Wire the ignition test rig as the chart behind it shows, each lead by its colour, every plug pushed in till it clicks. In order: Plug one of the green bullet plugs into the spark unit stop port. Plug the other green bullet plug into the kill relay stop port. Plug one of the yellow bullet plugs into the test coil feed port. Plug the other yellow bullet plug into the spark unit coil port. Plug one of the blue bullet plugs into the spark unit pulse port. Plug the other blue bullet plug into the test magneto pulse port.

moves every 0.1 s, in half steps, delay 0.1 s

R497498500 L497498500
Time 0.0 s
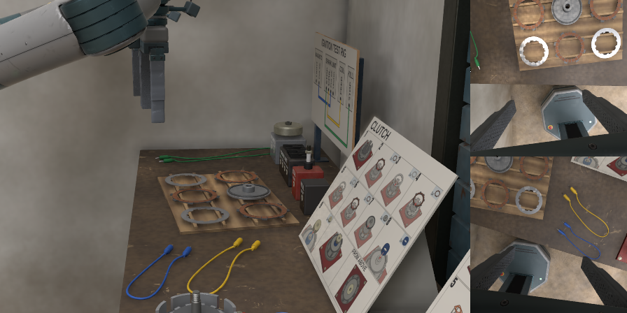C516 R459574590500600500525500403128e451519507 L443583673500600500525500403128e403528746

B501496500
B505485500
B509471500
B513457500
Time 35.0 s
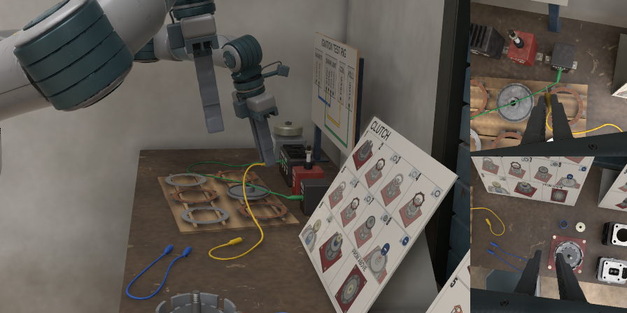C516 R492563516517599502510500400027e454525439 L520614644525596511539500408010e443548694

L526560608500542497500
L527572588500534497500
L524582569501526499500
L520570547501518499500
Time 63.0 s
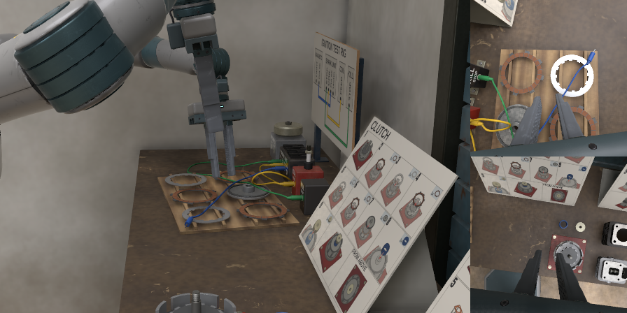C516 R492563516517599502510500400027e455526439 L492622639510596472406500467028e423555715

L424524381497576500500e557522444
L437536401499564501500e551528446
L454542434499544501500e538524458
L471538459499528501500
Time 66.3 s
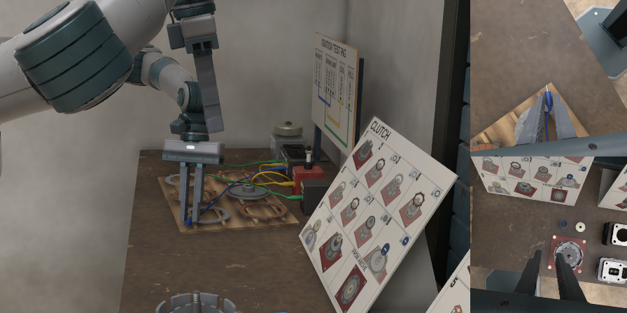C516 R492563515517599502510500400027e455525439 L475638610494597478403500525017e438563699

hold
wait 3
L501478513500494500500
L507452529500488500500
L517416555500478500500
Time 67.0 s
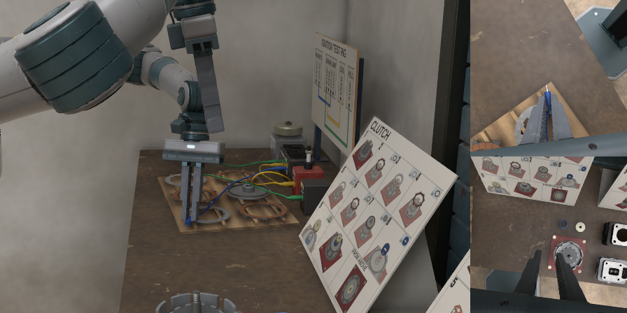C516 R492563515517599502510500400027e455526439 L476636611495597478403500524010e438563700

L522396579499468501500
Re503500503 L528390601496460501500e441438563
L534396617496452501500
L539410628494448500500
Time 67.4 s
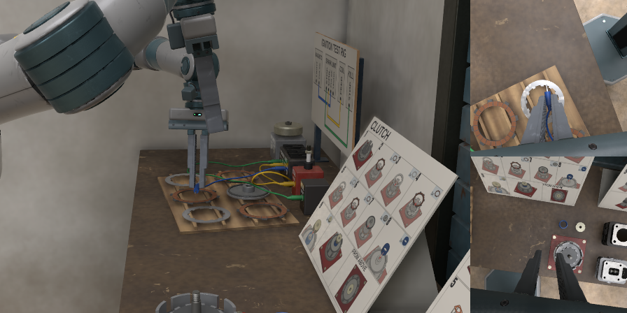C516 R492563515517599502510500400027e455525439 L480620624499597476400500505010e431555707

L541426637497444500500
L542446647496440498500
L545460653496438498500e428484551
L546476657496436498500
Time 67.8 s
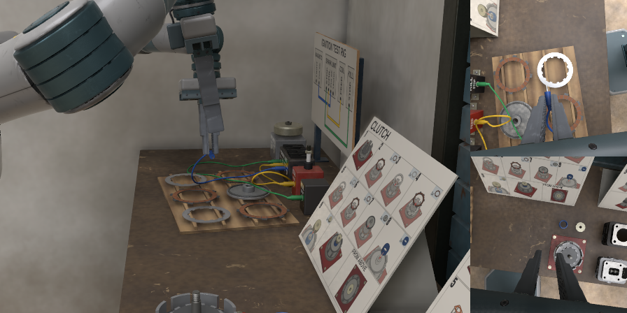C516 R492563516517599502510500400027e454525439 L487608648507596474404500473010e419548718

L546486657497436497500
L546494657497436497500
L546498660497436497500
L546498660497436497500e462506520
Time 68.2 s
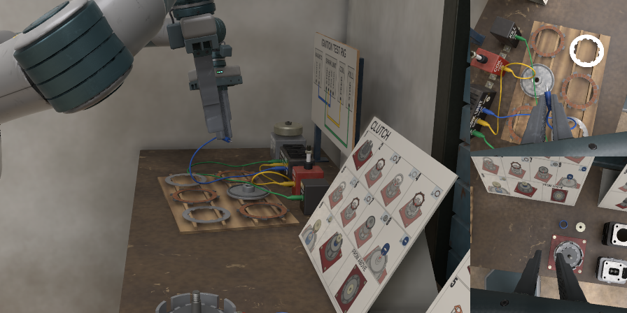C516 R492563516517599502510500400027e454526439 L495606674517596476421499439010e407548726

L546500660499436496500e472498514
L544506656500436494500
L545512653500438494500
L544524646500442494500
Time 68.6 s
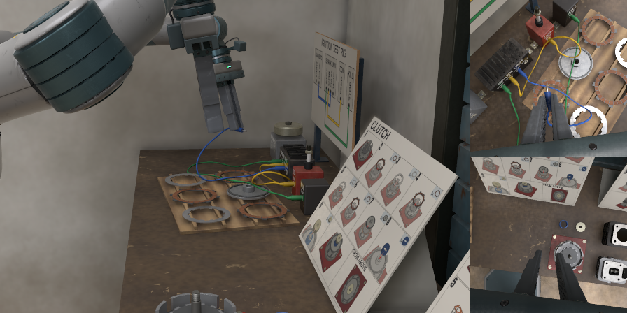C516 R492563516517599502510500400027e454526439 L503606701526595483448499414010e401548729

L545536639500444494500
L545548629500448494500
L542558620502452496500e532524485
L540568609502456496500e537526481
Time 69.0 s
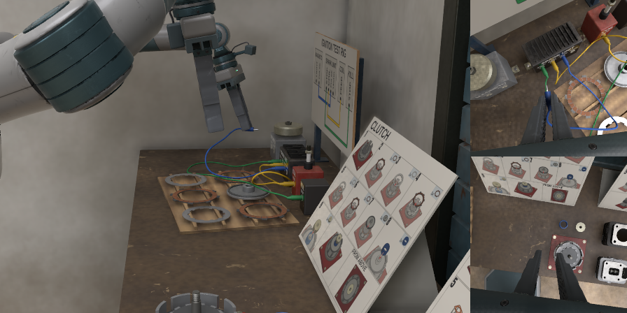C516 R492563516517598502510500400027e454526439 L510613725533594491478499402010e402551728

L539576599502460496500
L535580584502466496500
L531580571503472497500
L525566553503478497500
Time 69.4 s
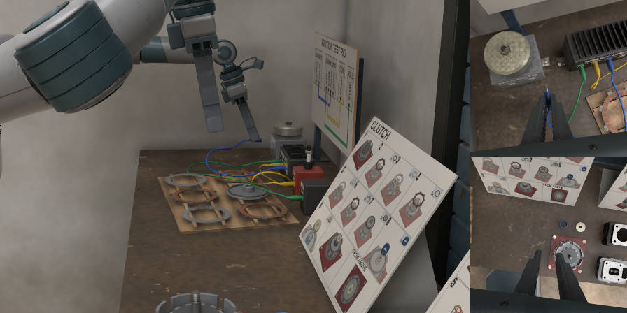C516 R492563516517598502510500400027e454526439 L516626741535594499501499400010e408556725

L518550535503484497500
L512528516
hold
hold
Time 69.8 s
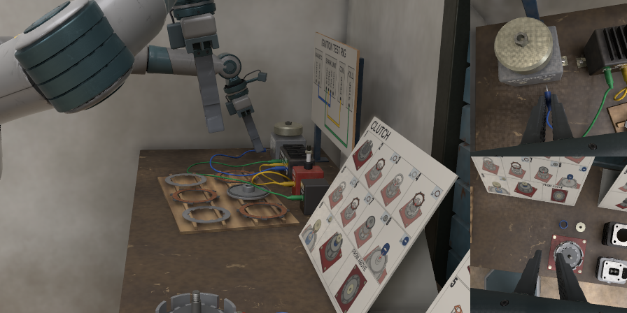C516 R492563516517599501510500400027e454526439 L519634748536593503509500400010e413562722

hold
hold
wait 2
L499498496
hold
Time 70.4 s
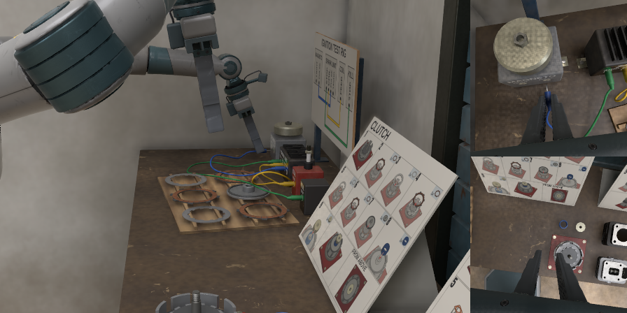C516 R492563516517599502510500400027e454526439 L520634748536593503509500400010e413562722

hold
L497496497
hold
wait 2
L500498500
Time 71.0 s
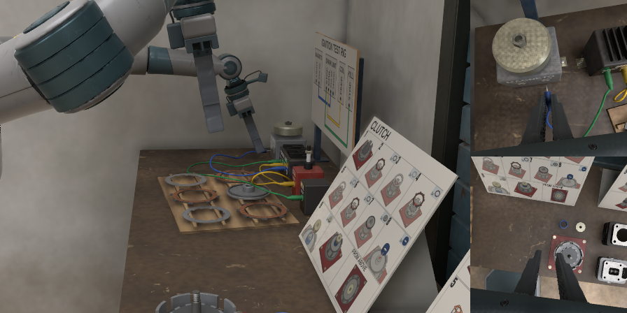C516 R492563516517599501510500400027e454526439 L520634747536593503509500400010e413562722

L503498500500500497500
L507498499
L510498499
L510498499
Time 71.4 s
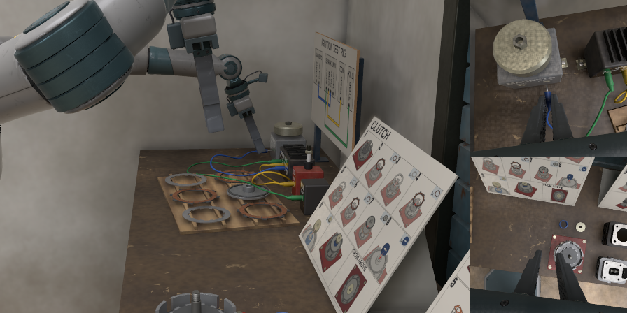C516 R492563516517599501510500400027e454526439 L521634747537593503509500400010e413562722

L510498499
L510498499
L510498499
L513498499
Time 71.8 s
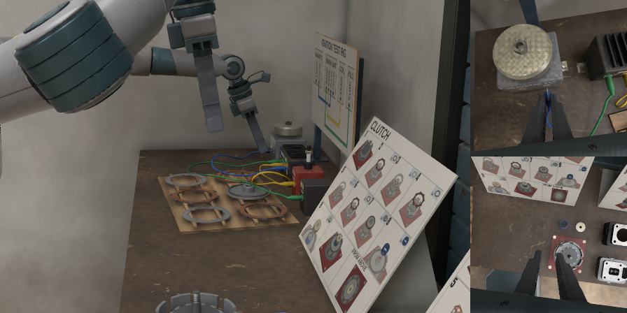C516 R492563516517599501510500400027e454526439 L523634747537593503509500400010e416563720

L514498501
L516498500
L516498500
L518498500
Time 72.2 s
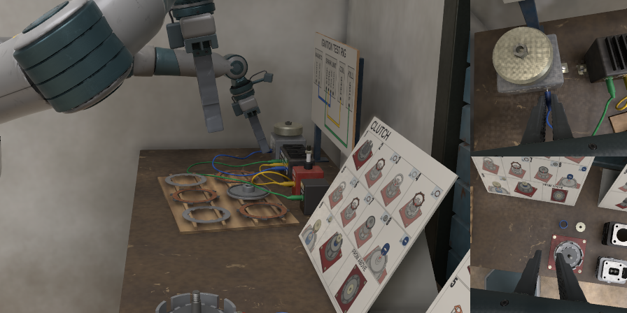C516 R491563516517598502510500400027e455526439 L524634748536593503509500400010e419563718

L523498501
hold
L520498501
hold
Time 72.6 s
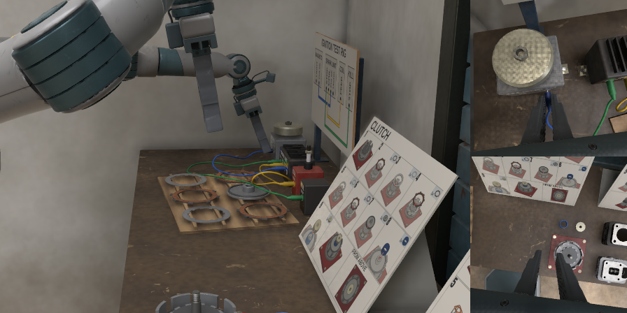C516 R491563516517598502510500400027e455526439 L525634748535594503509499400010e422563715

hold
hold
hold
L504496499
L499496499502500496514
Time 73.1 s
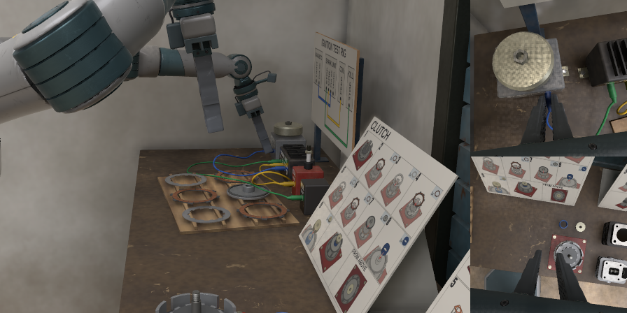C516 R491563516517598502510500400027e455526439 L526634748535593503509500400010e423563715

hold
L496498498500500497500
hold
L494492500
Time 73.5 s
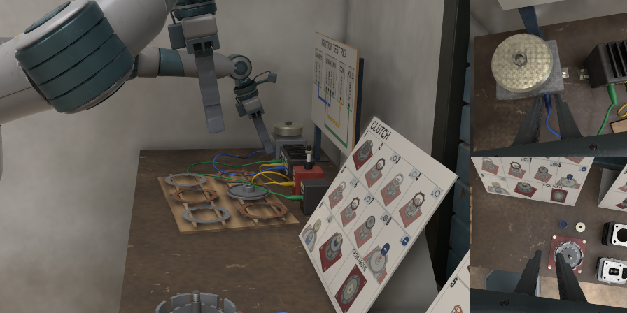C516 R492563516517599501510500400027e454526439 L527634748537593504509500400024e421563716

L493474498
L487448498500500500516e487470509
L472414495e469450525
L455388494500500500518
